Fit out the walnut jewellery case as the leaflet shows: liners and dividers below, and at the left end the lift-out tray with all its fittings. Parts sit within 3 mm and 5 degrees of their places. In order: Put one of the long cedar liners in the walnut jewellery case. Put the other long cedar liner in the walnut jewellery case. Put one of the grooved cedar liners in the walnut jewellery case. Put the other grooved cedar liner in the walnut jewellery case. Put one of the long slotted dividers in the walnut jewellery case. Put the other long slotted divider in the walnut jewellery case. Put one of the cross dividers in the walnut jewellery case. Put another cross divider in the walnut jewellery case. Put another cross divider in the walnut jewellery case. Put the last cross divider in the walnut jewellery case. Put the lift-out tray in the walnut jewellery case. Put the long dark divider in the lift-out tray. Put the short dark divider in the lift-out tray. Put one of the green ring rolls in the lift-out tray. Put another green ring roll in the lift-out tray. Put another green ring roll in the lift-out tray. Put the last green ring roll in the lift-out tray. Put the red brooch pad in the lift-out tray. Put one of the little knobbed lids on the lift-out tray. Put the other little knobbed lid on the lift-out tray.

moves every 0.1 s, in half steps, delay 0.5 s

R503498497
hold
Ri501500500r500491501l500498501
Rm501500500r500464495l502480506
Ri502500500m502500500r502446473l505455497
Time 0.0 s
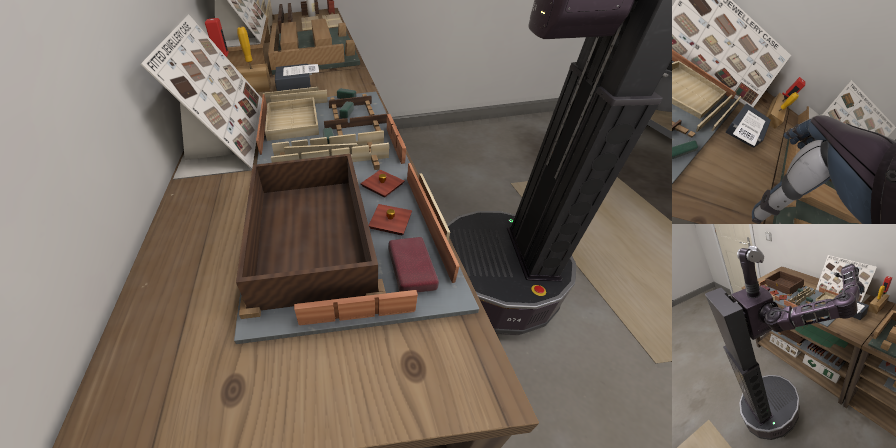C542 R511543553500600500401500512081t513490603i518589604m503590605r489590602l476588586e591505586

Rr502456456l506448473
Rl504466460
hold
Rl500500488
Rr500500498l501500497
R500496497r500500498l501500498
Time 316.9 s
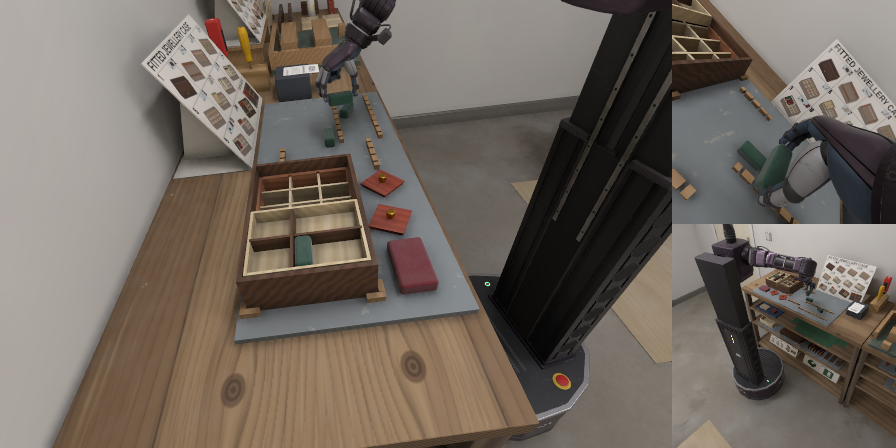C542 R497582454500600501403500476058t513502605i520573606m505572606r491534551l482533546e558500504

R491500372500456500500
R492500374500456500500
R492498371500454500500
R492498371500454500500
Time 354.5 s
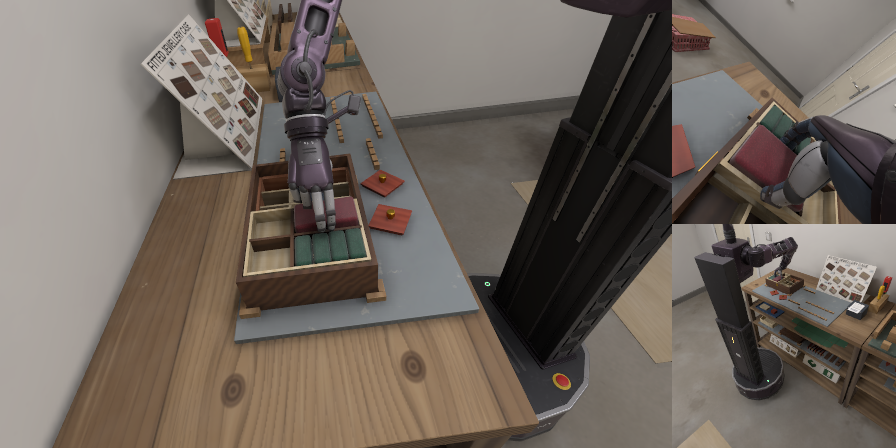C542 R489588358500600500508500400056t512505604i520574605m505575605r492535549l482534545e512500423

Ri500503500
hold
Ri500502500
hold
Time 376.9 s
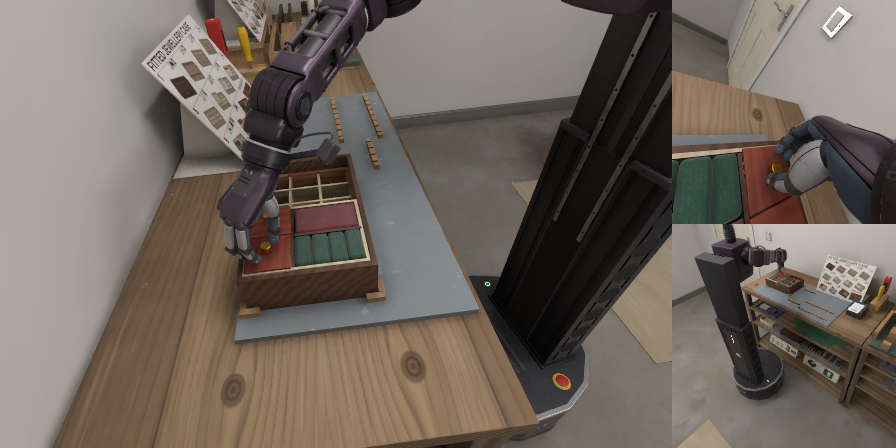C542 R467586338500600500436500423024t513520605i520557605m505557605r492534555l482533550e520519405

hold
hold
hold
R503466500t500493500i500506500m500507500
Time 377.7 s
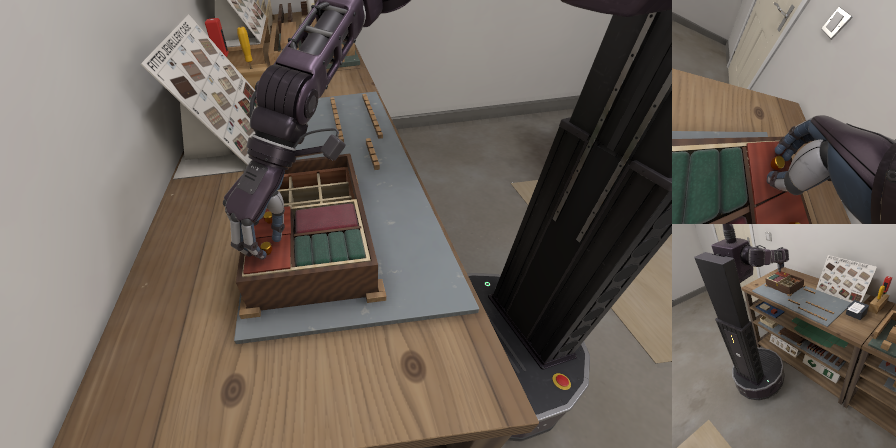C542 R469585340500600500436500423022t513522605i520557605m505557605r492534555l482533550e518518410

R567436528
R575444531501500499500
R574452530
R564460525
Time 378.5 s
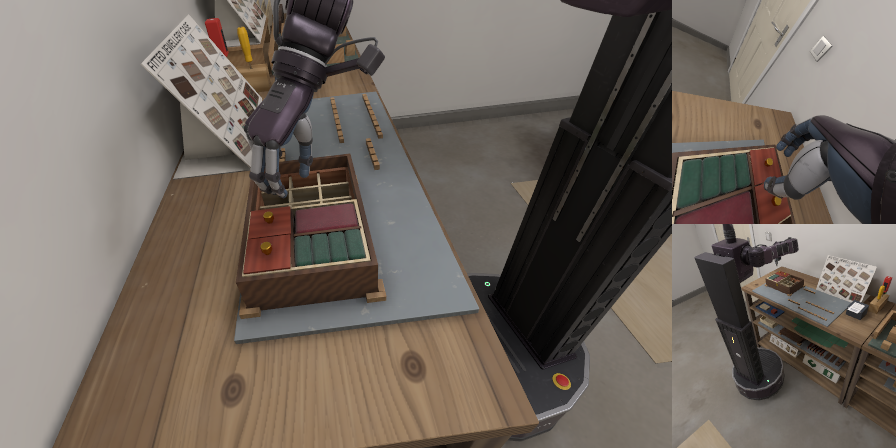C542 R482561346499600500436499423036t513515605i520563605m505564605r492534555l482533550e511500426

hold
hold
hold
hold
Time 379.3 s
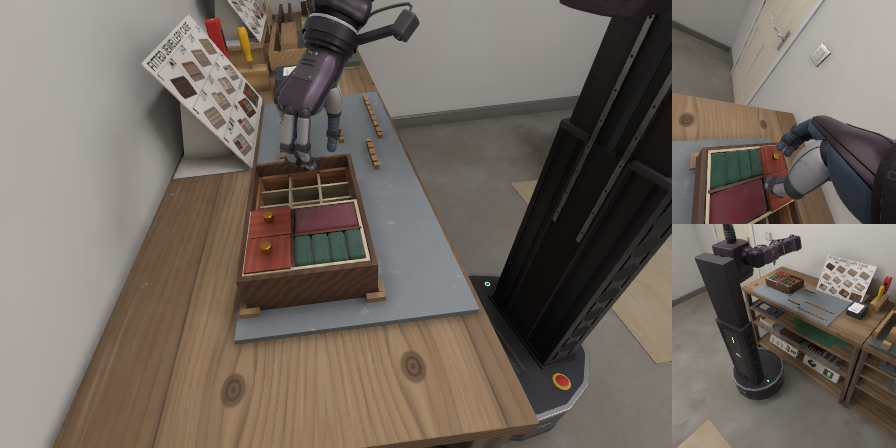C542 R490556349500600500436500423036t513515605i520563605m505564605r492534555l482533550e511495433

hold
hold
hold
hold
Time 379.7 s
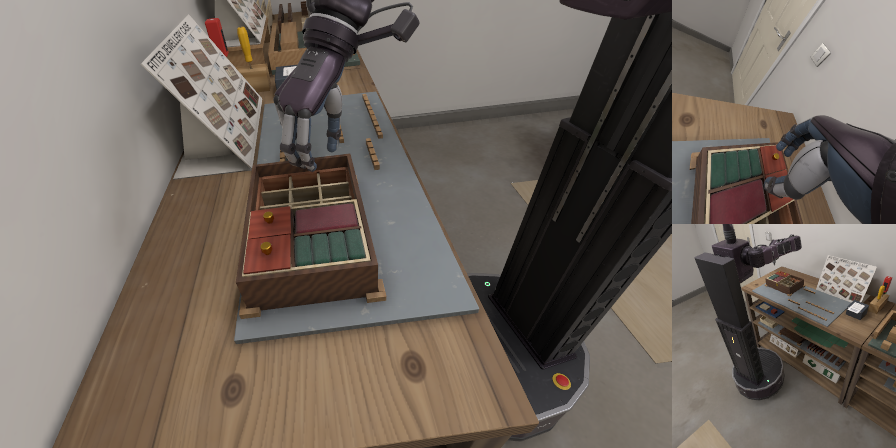C542 R490556349500600500436500423036t513515605i520563605m505564605r492534555l482533550e511495433

hold
hold
hold
hold
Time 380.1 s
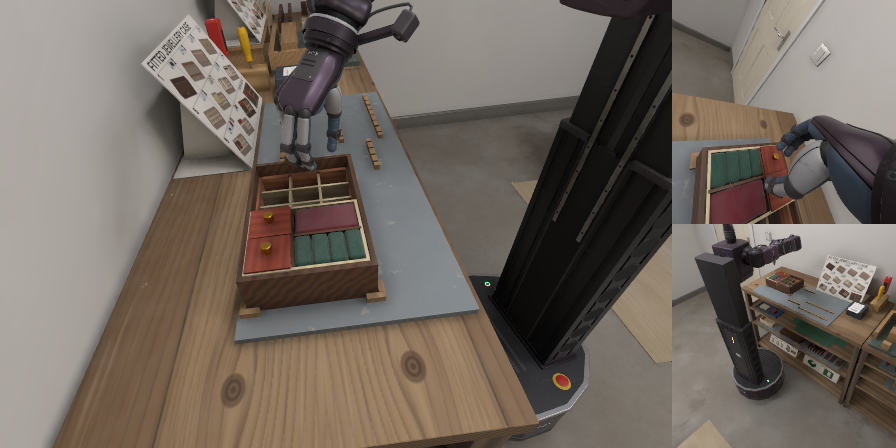C542 R490556349500600500436500423036t513515605i520563605m505564605r492534555l482533550e511495433

done
